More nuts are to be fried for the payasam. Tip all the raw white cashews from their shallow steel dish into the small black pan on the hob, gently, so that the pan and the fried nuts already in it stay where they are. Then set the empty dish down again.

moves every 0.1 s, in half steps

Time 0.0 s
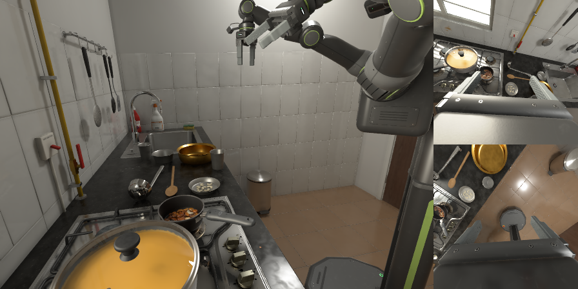C517 R535487505500600500555500584110e604458503 L526479403419559498483480596110e581469336

R510500500 L504498501
hold
L499502506
L492508510502502500500e483514504
L484514515502504500500e455540509
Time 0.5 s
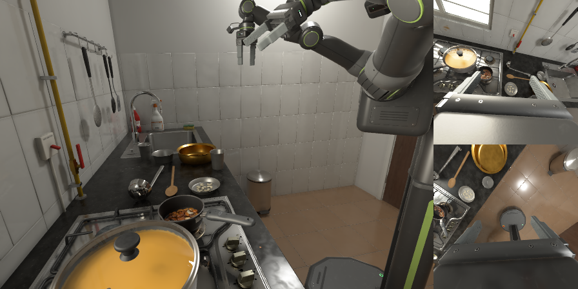C517 R535487505500600500554500584110e603459503 L525480404419559500484479596110e580469336

L471524520504506499500e451544510
L464532523506506499500e455546511
L464540527508506500500e450558514
Re500502500 L461548530509506498500
L458558534511506496500
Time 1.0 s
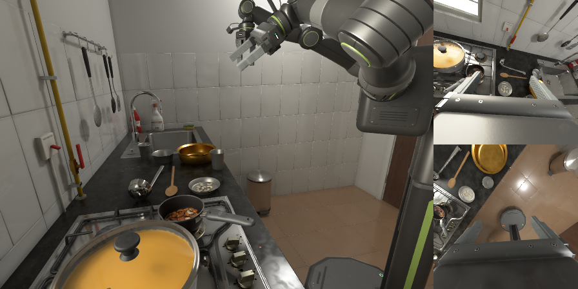C517 R535487505500600500555500584110e603459503 L513492412421560508489472596110e567483339

L456568535511506496500
R510502500 L457578536513504497500
L460588534513502497500
L466596534513500495500
L473602531516498493500
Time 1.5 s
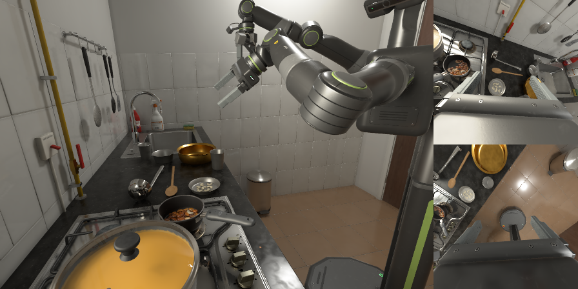C517 R534487505500600500554500584110e604458503 L501517421424562518490461591110e556511347

L480608528516494493500
L487612524514492493500
L495614522512492492500
L504614517510490492500
L514612513510488492500
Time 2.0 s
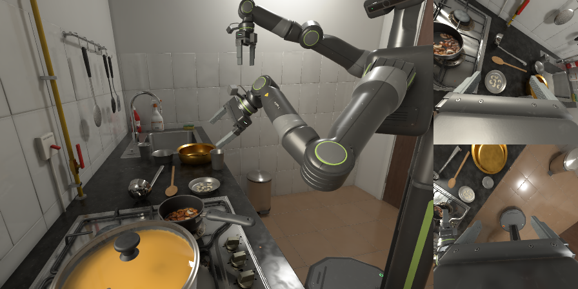C517 R534487505500600500554500584110e604458503 L498545427427565520481452586110e561546357

L520608511508486491500
L525598509506486491500
L527590506506488491500
L528580504504488491500
L530570502502490492500
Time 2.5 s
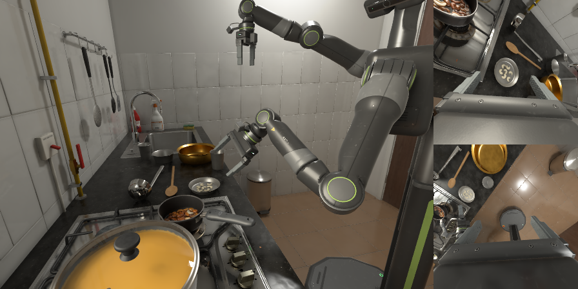C517 R535487505500600500554500584110e604458503 L505574429431571515465449579110e578570367

L528558502501490494500
L524546501501492494500
L520532502501494496500
L514518501500496498500
L508508500
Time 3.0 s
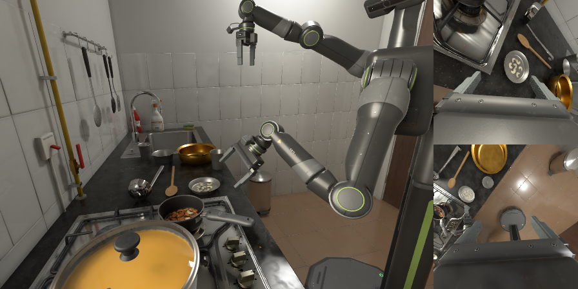C517 R535487505500600500554500584110e604459503 L510584429433573512458450576110e588578373

hold
hold
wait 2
L504496501
L506494501
hold
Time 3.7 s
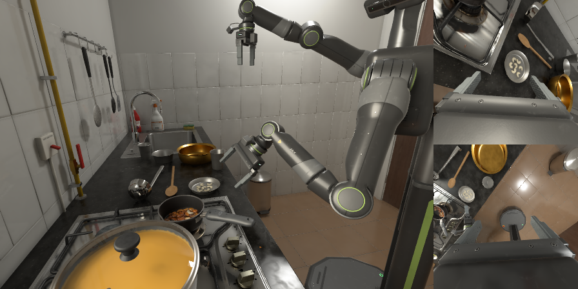C517 R535487505500600500554500584110e604459503 L510584429433573512458450576110e588578373

hold
hold
L496504501500500500460
L487514503500500500460
L478524506500500500460
L470534506
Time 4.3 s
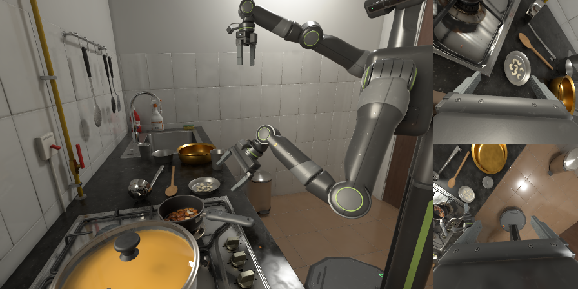C517 R535487505500600500554500584110e604459503 L506589430433574512458450576107e588579374

L466536505
L468534505500500502460
L472528504500500502460
L477526503500500500460
L479524504500500500460
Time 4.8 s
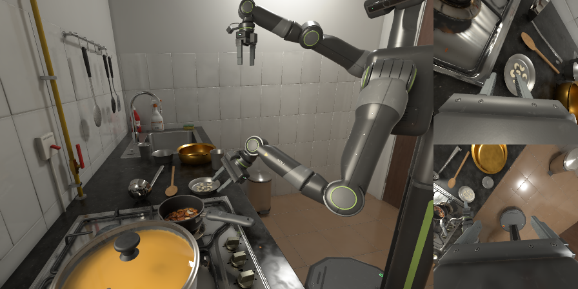C517 R535487505500600500554500584110e604459503 L498597431433574511458450576042e587580378

L481522504
L485518505
L487514503
L489512502
L493506503
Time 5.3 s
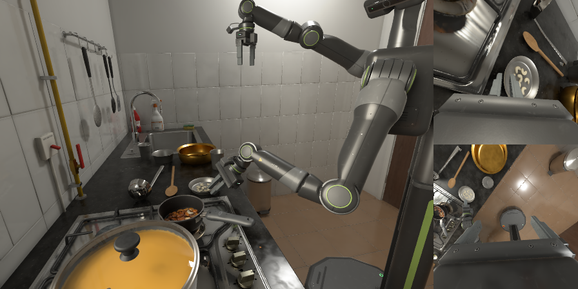C517 R535487505500600500554500584110e604458503 L493603431433573511458450576016e586580381

L500502502
L502498500
hold
L502496500500500500484
hold
L504498501
hold
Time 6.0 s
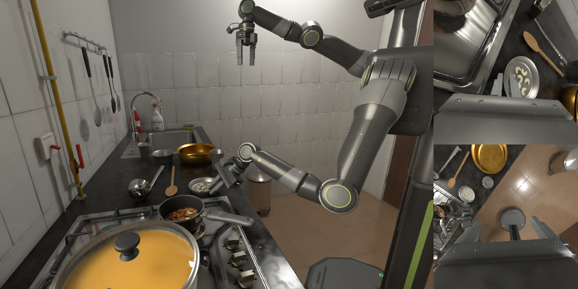C517 R535487505500600500554500584110e604458503 L492603432433574511458450576013e585580381

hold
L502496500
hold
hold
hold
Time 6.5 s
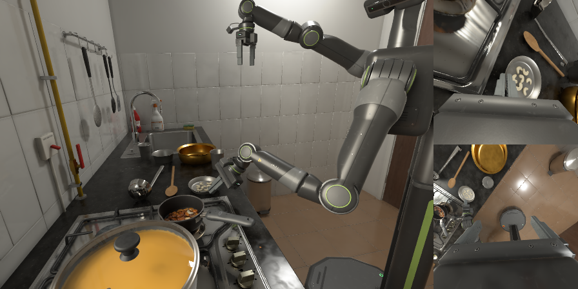C517 R535487505500600500554500584110e604458503 L492603432433574511458450576004e585580381

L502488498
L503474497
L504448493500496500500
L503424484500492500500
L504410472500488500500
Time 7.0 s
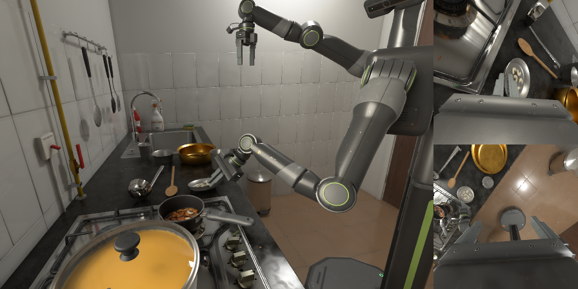C517 R535487505500600500554500584110e604458503 L493593430433574510456450575008e581577378

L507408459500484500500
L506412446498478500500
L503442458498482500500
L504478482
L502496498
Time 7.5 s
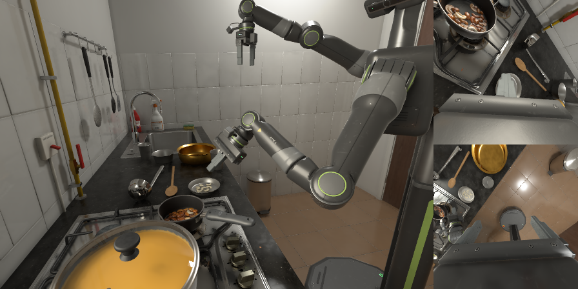C517 R535487505500600500554500584110e604458503 L493576419433574500446451568000e572567369

hold
hold
hold
L511508504500500500516
L520522512500502500500
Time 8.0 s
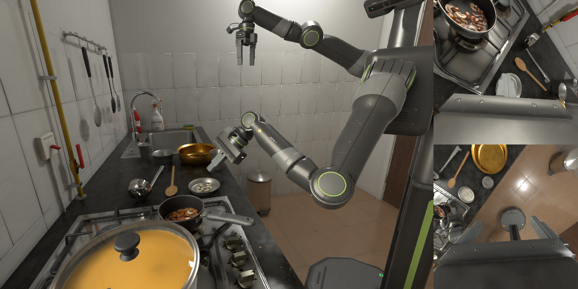C517 R535487505500600500555500584110e604458503 L494577420433574500446451568000e573568370

L528542522500508500500
L532558531500514502500
L523568534502518502500
L508572530502518500500
L489564522500514500500
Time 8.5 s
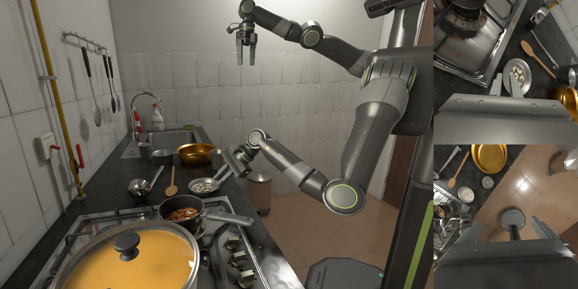C517 R535487506500600500554500584110e604458503 L499593428433574509455450574016e586578375

L479550514500508500500
L476536509
L480524506
L487514503
L494506501
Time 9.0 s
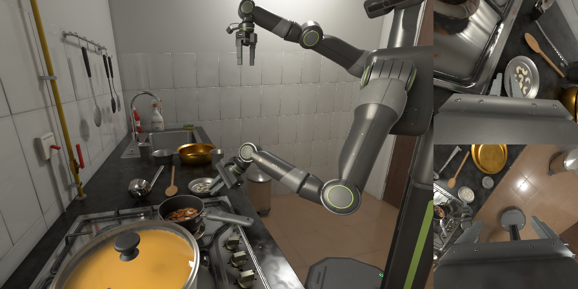C517 R535487505500600500554500584110e604459503 L493603430433574511458450576016e586580380

L500502500
hold
hold
L502498500500500502484
hold
hold
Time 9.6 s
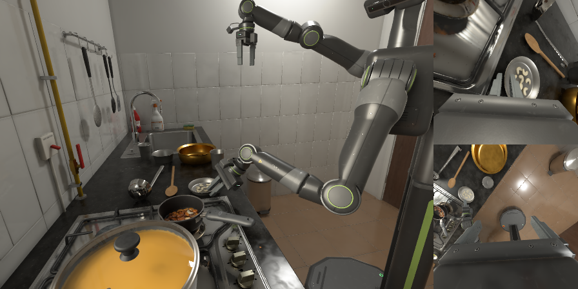C517 R535487505500600500554500584110e604459503 L492604430433573511458450576016e586580380

hold
hold
hold
hold
hold
L504488501
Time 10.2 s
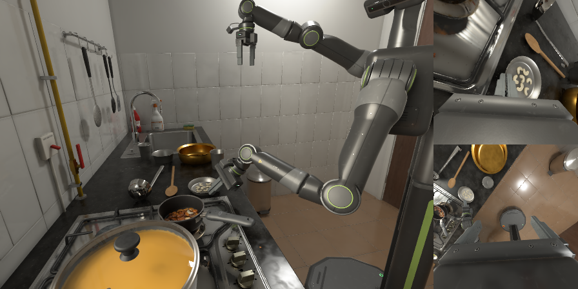C517 R535487505500600500554500584110e604459503 L492604430433573511458450576003e586580380

L502474498
L502448492500498500500
L503426484500494500500
L506410473500488500500
L506406462500482500500
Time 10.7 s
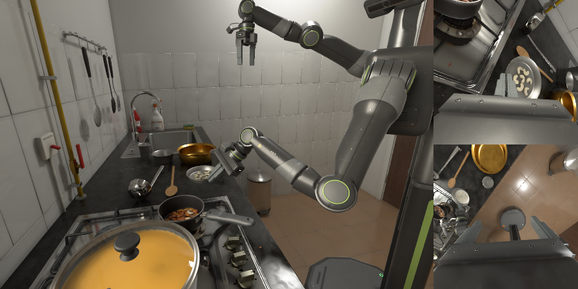C517 R535487505500600500554500584110e604458503 L493586425432573507453450573003e579574375

L505410448500478500500
L504416435500476500500
L504426423498472500500
L502436415498470500500
L502450406498468500500
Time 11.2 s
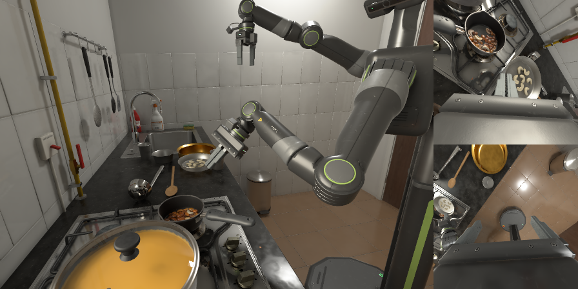C517 R535487505500600500554500584110e604458503 L493568408433574491438451561003e569556358

L501462400498468500500
L500472396500468500500
L500482394498468500500
L498490393496470499500
L496496395492472500500
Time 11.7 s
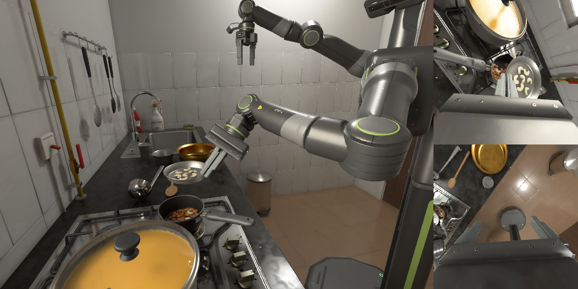C517 R535487505500600500554500584110e604458503 L492562376440574468421453539003e571531339

L497500399485474501500
L497504409482480500500
L498504426484486501500
L500504443489490502500
L502502462496494501500
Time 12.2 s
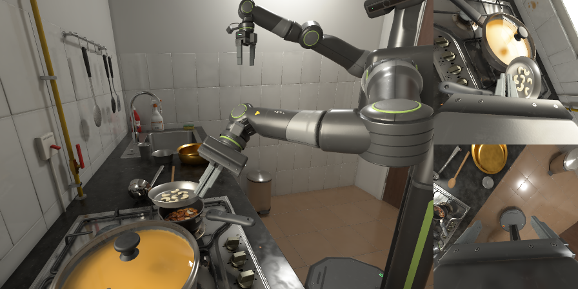C517 R534487505500600500554500584110e604458503 L490564355447568450415457532003e574522334

L503500476498498502500
L502498490
hold
L504498501
hold
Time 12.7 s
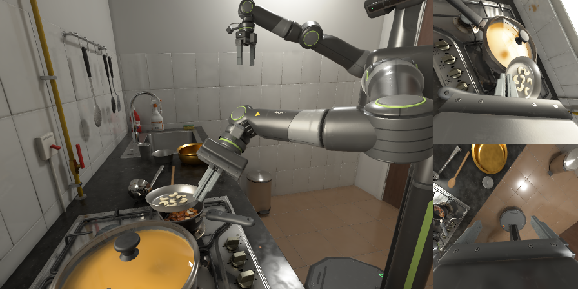C517 R534487505500600500554500584110e604459503 L490564353447568450416457532003e575521333

hold
L503496503496498501500
L503498505490498500500
L504500511482500500500
L503500515475500501500
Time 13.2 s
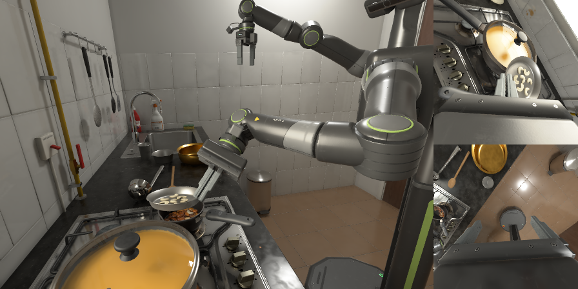C517 R535487505500600500554500584110e604458503 L490565355447563443415461536003e574529336

L504502519471500500500
L504502521469500500500
L504502521469498501500
L504502519467498501500
L504502521467500499500
